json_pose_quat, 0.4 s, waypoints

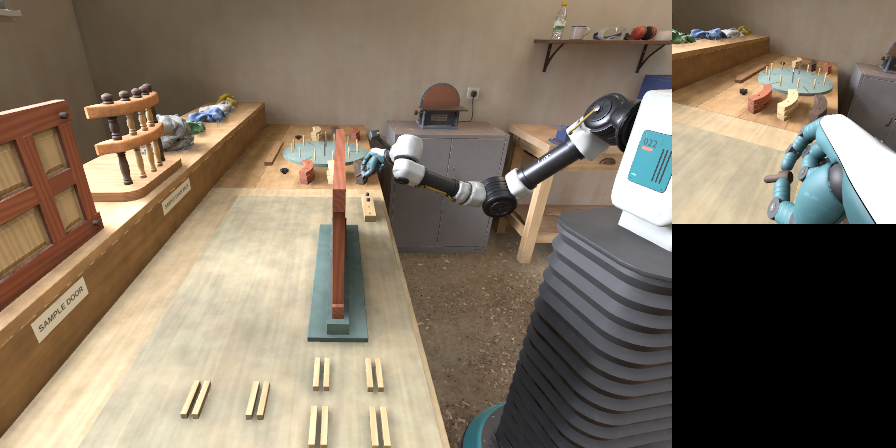R 536 -556 190, 51 -32 -80, -19 -95 25, 2, tips 18 34 106, 19 59 108, 6 44 68, -10 42 60, -21 41 54. Base. Camera 837 611 598, -16 -88 -44, -98 18 1
{"arm": {"position": [0.536, -0.556, 0.190], "rotation": [0.150, 0.947, -0.057, 0.278], "gripper": 0.002, "thumb": [0.018, 0.034, 0.106], "index": [0.019, 0.059, 0.108], "middle": [0.006, 0.044, 0.068], "ring": [-0.010, 0.042, 0.060], "little": [-0.021, 0.041, 0.054]}, "base": [0.000, 0.000, 0.000]}

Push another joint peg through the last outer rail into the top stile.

{"arm": {"position": [0.562, -0.485, 0.288], "rotation": [0.205, 0.844, -0.016, 0.495], "gripper": 0.000, "thumb": [0.018, 0.036, 0.105], "index": [0.019, 0.057, 0.107], "middle": [0.006, 0.044, 0.067], "ring": [-0.010, 0.041, 0.060]}}
